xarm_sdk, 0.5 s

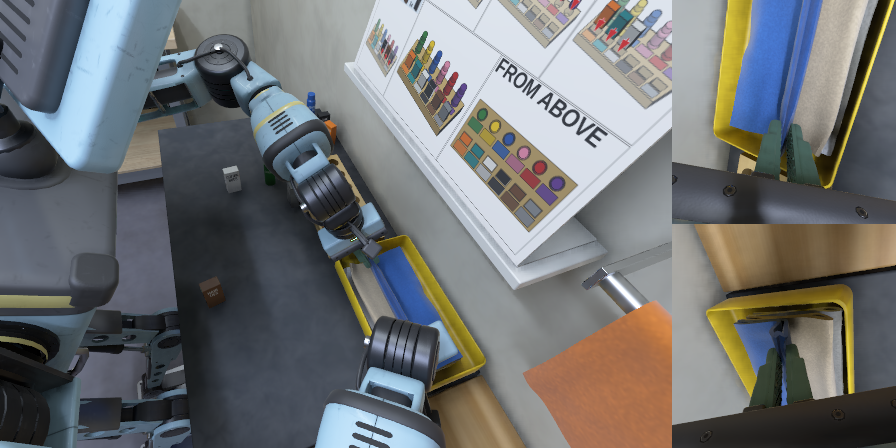R 597 -286 871, 46 14 -88, -89 0 -47, 7. L 595 -85 873, 45 -15 -88, -89 0 -46, 8. Base. Camera 348 -407 1440, 29 58 -77, 93 -35 9
right.set_servo_cartesian([597.4, -285.8, 871.0, -152.0, 7.3, -86.4])
right.set_gripper_position(51)
left.set_servo_cartesian([594.7, -84.6, 872.5, -152.4, -7.4, -93.9])
left.set_gripper_position(62)
base.move(0.0, 0.0, 0.0)

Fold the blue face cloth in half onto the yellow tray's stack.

right.set_servo_cartesian([621.4, -286.2, 898.0, -146.8, 7.0, -85.7])
right.set_gripper_position(34)
left.set_servo_cartesian([618.4, -84.3, 900.2, -147.2, -7.1, -94.6])
base.move(0.0, 0.2, 0.0)
